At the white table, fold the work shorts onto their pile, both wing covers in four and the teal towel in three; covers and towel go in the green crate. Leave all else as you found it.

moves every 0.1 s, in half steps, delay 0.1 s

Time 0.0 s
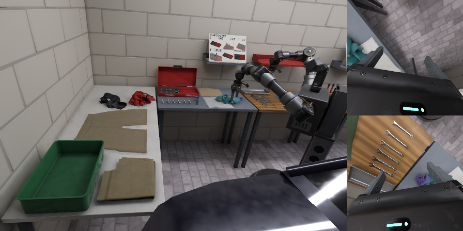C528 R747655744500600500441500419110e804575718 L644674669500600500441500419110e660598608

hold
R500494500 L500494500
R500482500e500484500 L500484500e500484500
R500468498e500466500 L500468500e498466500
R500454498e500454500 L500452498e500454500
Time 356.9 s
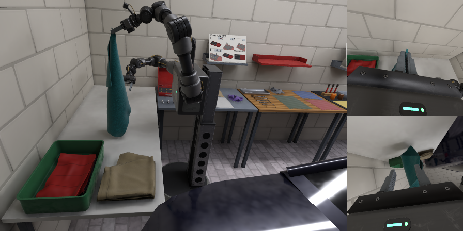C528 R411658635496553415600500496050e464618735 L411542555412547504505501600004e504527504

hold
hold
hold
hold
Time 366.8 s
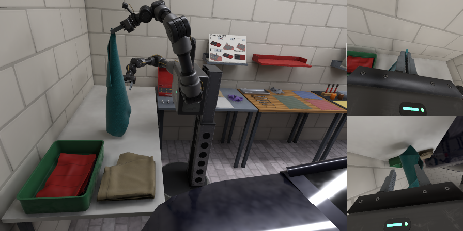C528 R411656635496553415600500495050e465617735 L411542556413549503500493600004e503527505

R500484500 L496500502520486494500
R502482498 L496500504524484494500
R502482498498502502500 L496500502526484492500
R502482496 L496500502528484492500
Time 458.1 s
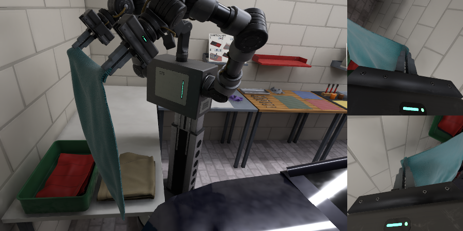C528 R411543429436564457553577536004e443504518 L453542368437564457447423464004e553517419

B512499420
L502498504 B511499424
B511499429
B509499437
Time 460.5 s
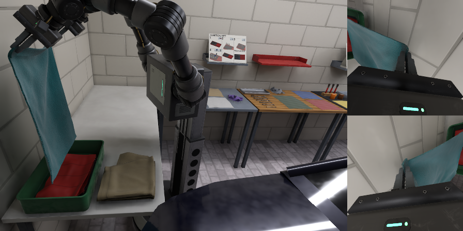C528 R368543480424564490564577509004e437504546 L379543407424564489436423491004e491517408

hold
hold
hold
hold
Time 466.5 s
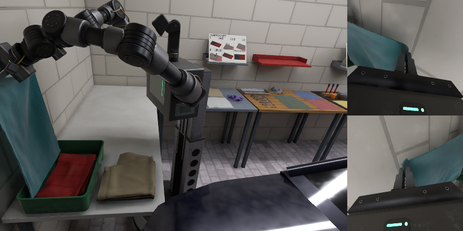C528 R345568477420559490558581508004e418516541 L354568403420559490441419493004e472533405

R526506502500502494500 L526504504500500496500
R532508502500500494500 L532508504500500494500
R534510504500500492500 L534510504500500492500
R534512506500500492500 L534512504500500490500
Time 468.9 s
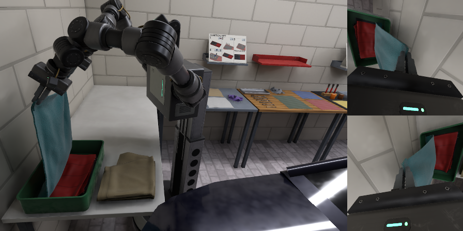C528 R375586481440580492579560510004e418514545 L384586407440580492421440490004e486530397

hold
hold
hold
hold
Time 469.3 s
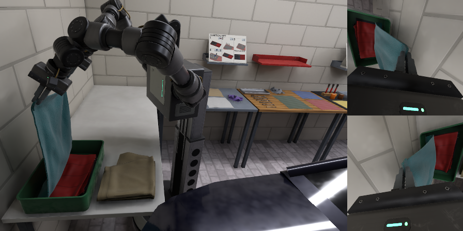C528 R375586481440580492579560510004e418514545 L384586407440580492421440490004e486530397

hold
hold
hold
hold
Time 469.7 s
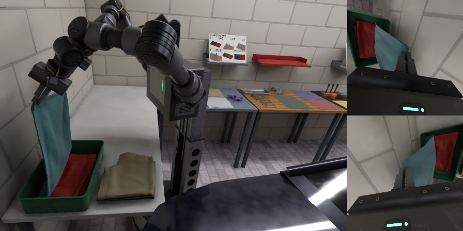C528 R375586481440580492579560510004e418514545 L384586407440580492421440490004e486530397

hold
hold
hold
hold
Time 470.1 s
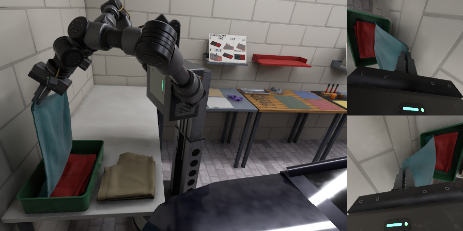C528 R375586481440580492579560510004e418514545 L384586407440580492421440490004e486530397

hold
hold
hold
hold
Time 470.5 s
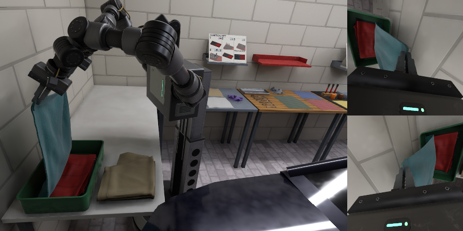C528 R375586481440580492579560510004e418514545 L384586407440580492421440490004e486530397

hold
hold
hold
R506506502502500498500 L506504502500500498500
R512512502502500496500 L512512502500500496500
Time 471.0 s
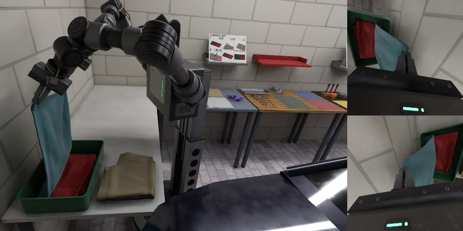C528 R375586481440580492579560510004e418514545 L384586407440580492421440490004e486530397

R518520502500500494500 L520518504500500494500
R522524504500500494500 L526526504502498492500
R528532506502498492500e496502500 L532532506502498490500
R532536506502498490500 L538536506502498490500
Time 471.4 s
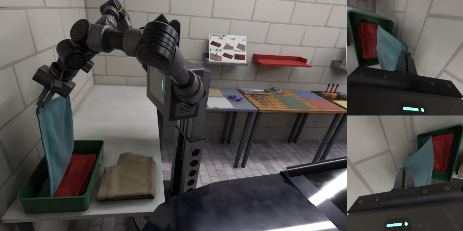C528 R378590481443582493581558510004e417515545 L388590408443582492419442489004e487530396

R536540506502500488500 L540538506502498490500e514502492
R536538506502500490500 L540538506502500490500
R536538506502498490500 L538538508500500490500
R536540506500498490500 L538540506500500490500
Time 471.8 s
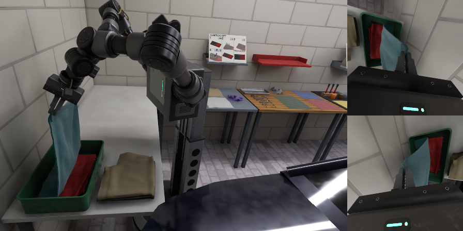C528 R385598483448585493584552512004e416516544 L396598409448585493416448488004e490531394

R534540506500500490500 L536540506502498490500
R534538506502500492500 L536538506502498492500
R532534506502500492500 L534534506500500492500
R528528504500498494500 L530528504500500494500
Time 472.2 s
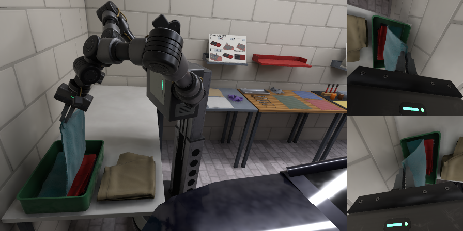C528 R393606484453588494587547513004e413519543 L403606411453588493413453487004e492534391

R522520504500498494500 L522520504502500494500
R514516504 L514516504
R498512502e498502496 L498512500
R482510498500500498500 L484510498500500498500
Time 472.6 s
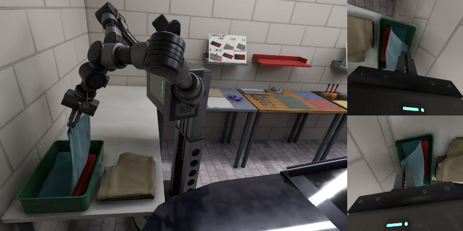C528 R397611485456590494589544514004e412521542 L408611411457590494411456487004e493535390

R470510496 L470512498
R460516496500500496500 L460516498500500496500
R450524496 L450524496e456508518
R446532496 L446530496
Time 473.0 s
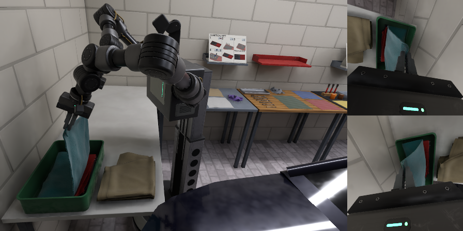C528 R392614484458590494589543514004e409523542 L403614411458591494410458487004e487537391

R448538496 L448536494
R452540496 L452540494
R454542494500500500500 L454542494
R456546496e478532490 L456544494
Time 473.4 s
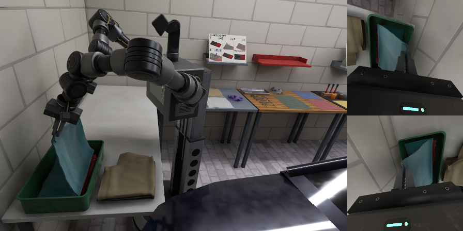C528 R381621483458591494590542514004e402530541 L392621409459591494410458487004e477541394

R456546496 L458546496
R458548496 L458548498
R458548496 L458550496
R460550496 L458550494
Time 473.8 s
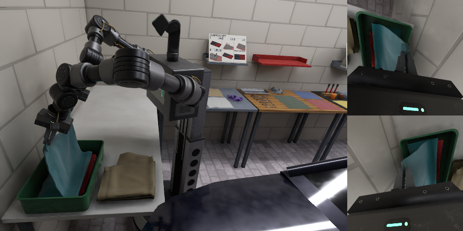C528 R371631481458591494590542514004e397537538 L383631408459591494410458487004e468548396

R458548496 L458548494
R458546496 L458546496
R458544496500500502500 L458546496500500502500e466548512
R456546496500500504500 L458546496500500504500e470550510
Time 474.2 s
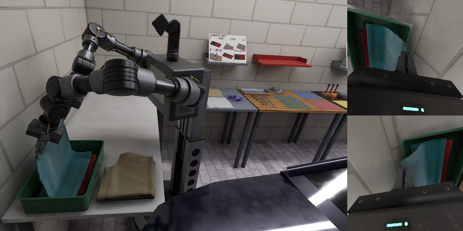C528 R362642480458591494590542514004e392547536 L373642407459591494410458487004e459557399

R456546494498500504500e472560500 L456546494498500506500
R456546494498500504500e466572506 L456546494
R454546498500500504500e472568504 L456546496500498504500
R454548498500500506500e480564498 L454546498500500506500
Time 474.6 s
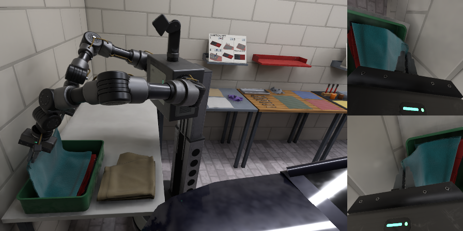C528 R353652479456590494589545513004e387559536 L364652405456590493411455487004e452567402

R456548496498500506500e484560498 L456546496
R458544494498500506500e488556496 L458546492498500504500
R462538494e490552498 L462540494498498506500
R468534496500500504500e494546496 L468534496
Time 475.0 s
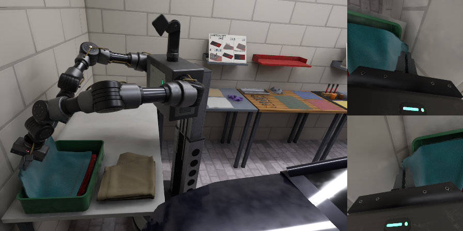C528 R343662478452588493587548513004e384571535 L354662404453588493413453487004e445578409

R476526498e498532494 L476524498500500504500
R484518498e502514496 L484518498
R492508498e502504498
Re500504502 L498502500
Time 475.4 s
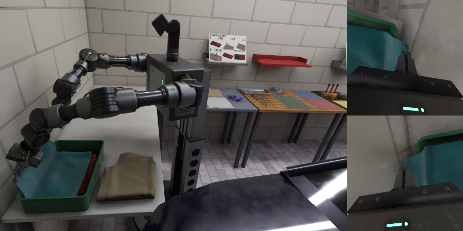C528 R337668477451587493586549513004e383579534 L349668403451587493414451487004e442585413

L500498500
hold
hold
hold
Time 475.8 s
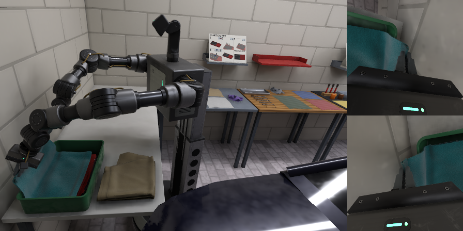C528 R337668477451587493586549513004e383579534 L348668403451587493414450487004e441586414

R502500500
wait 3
R508502502 L506502500
R514504502500500498500 L514506502500500498500
R520508502500498496500 L520510502500500494500
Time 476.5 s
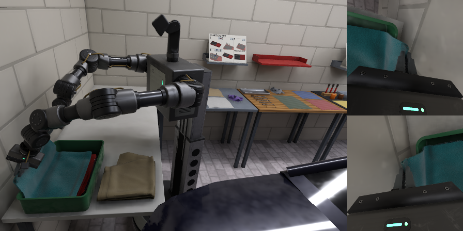C528 R338669477451587493586549513004e383579534 L349669403451587493414451487004e442586413

R526514502500498492500 L526514504500500492500
R532520504500500490500 L532518506502500490500
R538524506500500488500 L538522506502500488500
R542526506502500486500 L540528504502500486500
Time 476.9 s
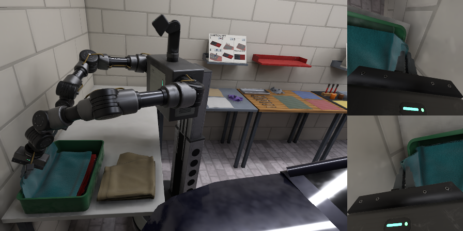C528 R344672478456589493588545513004e382580535 L355672404456590493411456487004e443585411

R542528506502500486500 L540530504502500486500
R540530504502500486500 L540532506502500486500
R538532504502500486500e500514498 L540530506502500486500
R540532504502500484500e500514498 L540532506502500484500
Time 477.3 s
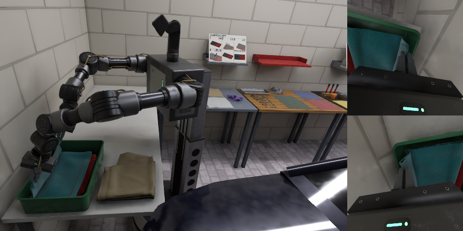C528 R352678479465593494592536514004e382583536 L363679405465593495408464486004e444586409

R540532506502500484500e500512500 L540530504502500484500e500518498
R538532506502500484500e500518500 L540532504502500484500e504526498
R540532506502500482500 L540532504502500482500e500524500
R540530504502500482500 L540530504502500482500e498516508
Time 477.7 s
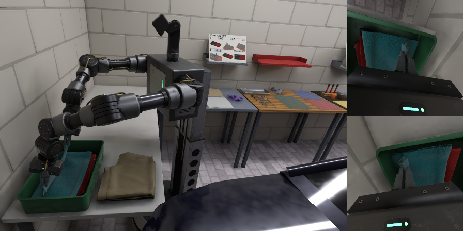C528 R361685480475597496596525515004e382587535 L372685406475597496404475486004e445590408

R540532506502500482500 L540532508502500482500
R538526504502500482500 L538526506502500482500
R540530506502500482500 L542530506502500482500
R534520504502500486500 L534520504502500486500
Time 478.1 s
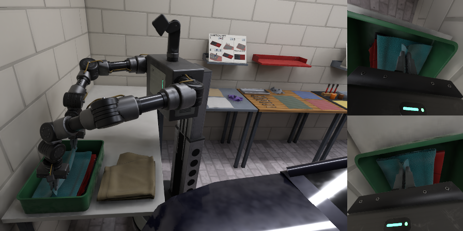C528 R369692481488599498598512515004e382592535 L380692408488599498402488485004e444593410

R530518504502500488500 L530518504502500488500
R524512502502500490500 L522512504502500490500
R516508502 L516508502500500492500
R510504502500500496500 L510504502
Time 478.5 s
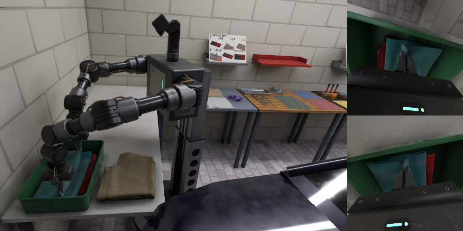C528 R375695482495600499599505515004e382595535 L386695409495600499401495485004e444595410

R504502502
hold
hold
R500500500500500500540 L500500500500500500540
R500500500500500500540 L500500500500500500540
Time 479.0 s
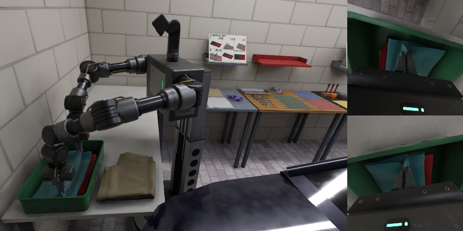C528 R375696482496600499599504515004e382595536 L386696409496600499401496485004e443595411

R502500500500500500540 L500498500500500500540
R502498500500500500540 L500498500500500500530
R500498500500500500529
hold
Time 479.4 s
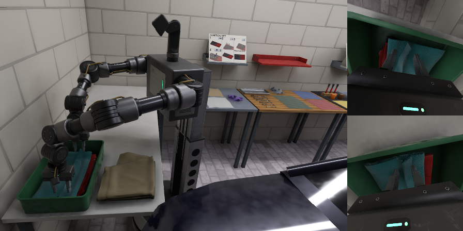C528 R376696482496600499599504515039e382595536 L386696409496600499401496485052e444595411

R500500502
hold
hold
hold
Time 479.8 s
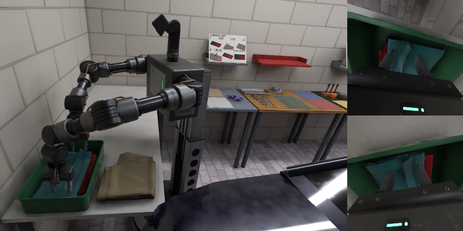C528 R375696482496600499599504515054e382595536 L386696409496600499401496485053e444595411

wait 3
R500494500 L502496500
R500490500 L502490500
R502484500 L502482500
R502478500502500500500 L500476500502500500500
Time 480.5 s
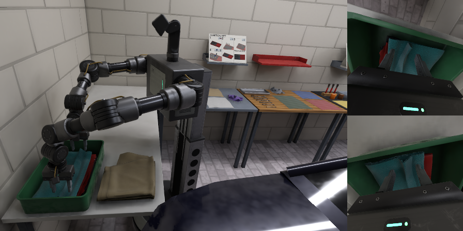C528 R375694482496600499599504515054e381595536 L387694409496600499401496485053e444595410

R502472500 L502470500
R502466500 L504466500500500502500
R502460500500500504500 L504462500500500504500
R502456500498500508500 L502456500500500506500
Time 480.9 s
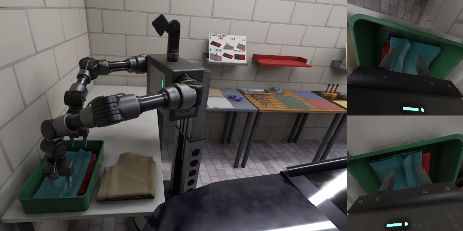C528 R376688482496600500599504515054e381591536 L387688409495600499401495485053e445590408

R504454500498500508500e498458506 L504454500498500508500
R504456502500500506500e500458504 L506454500498498508500
R506460500500500506500e502470500 L506460500500500506500
R506466500500500506500e500478504 L506468500500500504500
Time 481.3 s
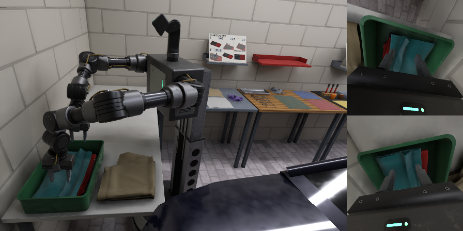C528 R377679482490599499598510515054e381583537 L388678409490599498402489485053e450583402

R504470500e500478504 L502470500500500504500
R504478502500500504500 L502478502500500504500
R504484502 L502482502
R502488500 L504488500
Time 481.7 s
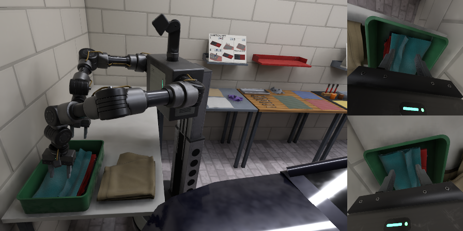C528 R378673483487599498598514515054e381578538 L388673409487599498402486485053e453579399

L502494500
R500498500
hold
hold
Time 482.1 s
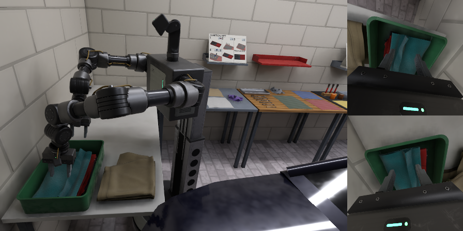C528 R378672482486599498598514515054e381577538 L389672409487599498402486485053e453577399

hold
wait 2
L502500502
hold
hold
